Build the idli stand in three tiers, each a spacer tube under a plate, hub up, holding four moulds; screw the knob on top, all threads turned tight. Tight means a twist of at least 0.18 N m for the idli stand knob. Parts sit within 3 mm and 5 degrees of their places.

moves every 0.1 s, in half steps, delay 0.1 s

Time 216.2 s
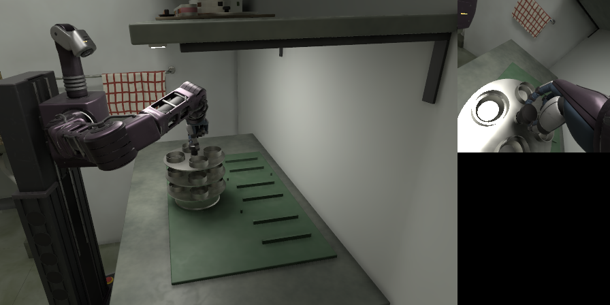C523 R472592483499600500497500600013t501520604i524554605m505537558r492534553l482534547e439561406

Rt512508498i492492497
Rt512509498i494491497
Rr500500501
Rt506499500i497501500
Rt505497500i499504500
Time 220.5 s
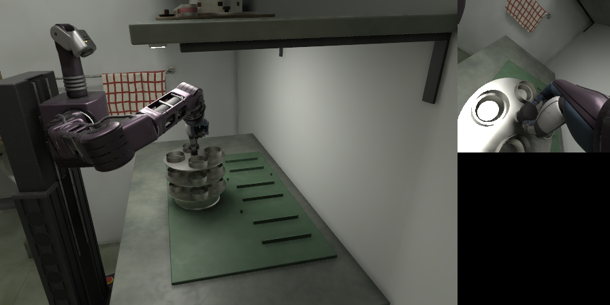C523 R472592482500600500506500600016t511518604i513557605m505536559r492533553l482533548e437560405

R497498503500528500500r500500498l500500498
R499498503500530500500m500500497r500500498l500500498
R499498503500530500500
R499498503500530500500t511535485m500500498r500500498l500501498
R500498500500530500500
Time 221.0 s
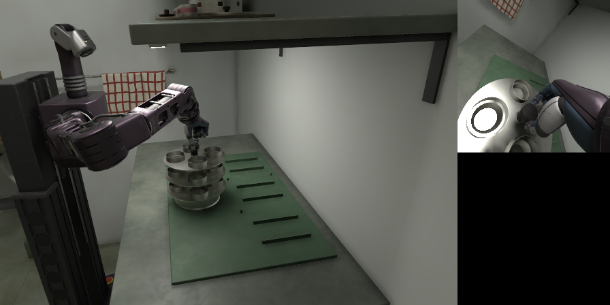C523 R472592482500600500531500595015t506519604i514556605m505536555r492533550l482533545e435559403

R500498500500530500500t514535485m500501498r499501498
R500498500499530498500e490486497
R501498502499526498500
R499498503500520500500t515535485r500501499l500501499
R498498501500514500500
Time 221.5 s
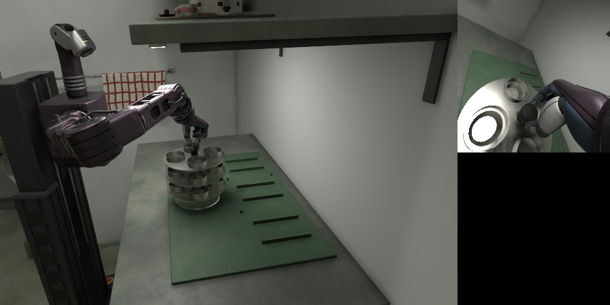C523 R472592482500600500554500584016t506519604i515557605m505537553r491534548l482534544e432557402

R499498503500512500500t516535485m500501500r500501499
R499498503498512501500
R498498501498512501500t517536485r500501500
R499498503500512500500
R498498501500512500500t518536484r500501500
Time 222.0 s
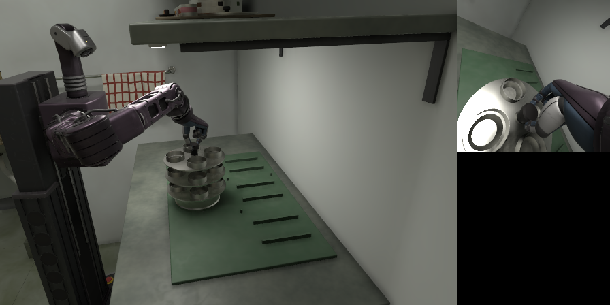C523 R472592482500600500562500579016t507519604i515557605m505538553r492535547l482535543e432556402

R498498501500510500500
R499498503499512498500
R499498503500500500500
Rt518536484i504470486
hold
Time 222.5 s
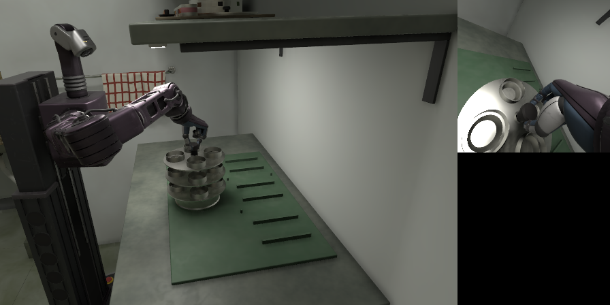C523 R472592482500600501564500576017t509519604i515557605m505538553r492536547l482535543e432556402

R497500503
Ri506472488
hold
R497498503500506500500
R497498503500512500500
R497500503499516498500
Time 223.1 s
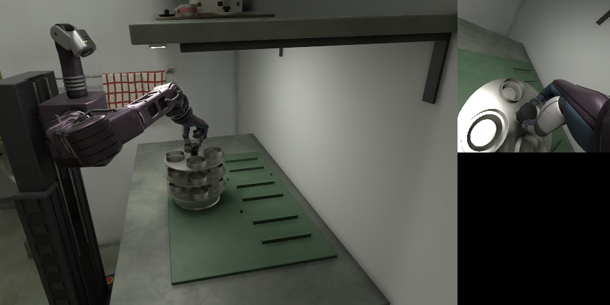C523 R473592482500600501566500576017t511518604i512557605m505538553r492536547l482535543e432556402

R495500504500520500500
R495498504500522500500
R497498503500522500500
R496500501500522500500
R496500501500522500500
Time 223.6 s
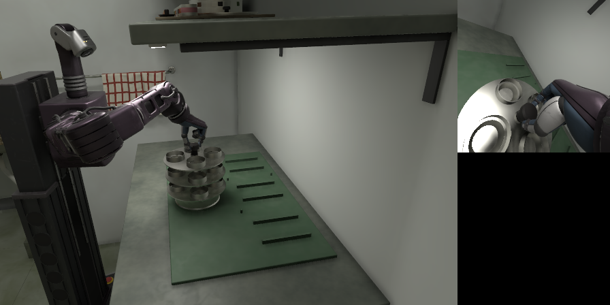C523 R472592482500600501577500564017t511518604i512557605m505538553r492536547l482535543e432554403

R496498501497522499500
R496498501497522499500
R496500501500518500500
R496500501500514500500
R496498501500510500500
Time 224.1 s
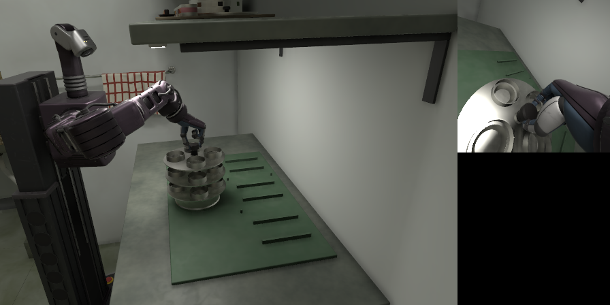C523 R472592482500600500586500552017t511519604i512557605m505538553r492536547l482535543e433553404

R498498501500508500500
R498498501500508500500
R496498501500500500500
hold
hold
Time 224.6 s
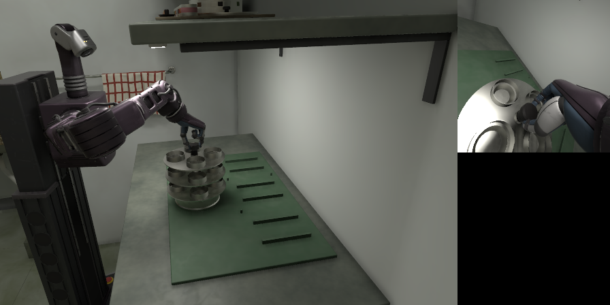C523 R472592482500600500586500551017t511519604i512557605m505538553r492536547l482535543e434553404

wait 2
Rt512530489i504476491
R497496503t506512498i501490498
Rt500499500i500501500
R498492501t501497500i500503500
R501476497t501496500i500504500
R507458489t501486499i500514499m500499504r500498502l500498502
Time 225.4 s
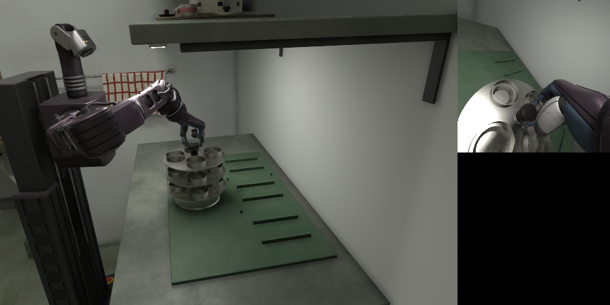C523 R472591481500600500587500550021t511516604i512561605m505538553r492536547l482535543e433553404

R527450463t501489500i500512500m500500505r500498505l500498505
R550452433t501493500i500508500m500500505r500498505l500499503
R566470412t501499500m500500505r500500503l500500502
R569492409t501501500m500499504r500500502l500500501
R557504424m500499504r500500502
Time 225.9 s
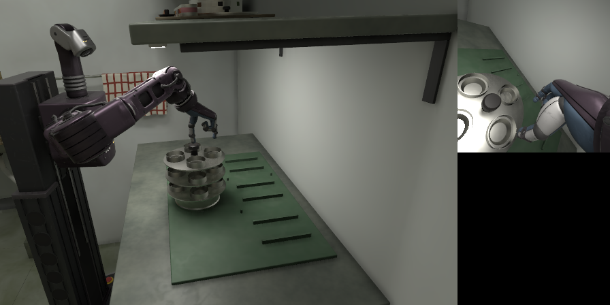C523 R483581466500600501587500550037t512506604i512572605m505537559r492534552l482533546e428553400

R538504448497500499500t500501500l500500501e488508490
R519502476r500500502l501500501
Rl501500501
R499498503r500500502l501499502
Ri501500500r500500501l500500501
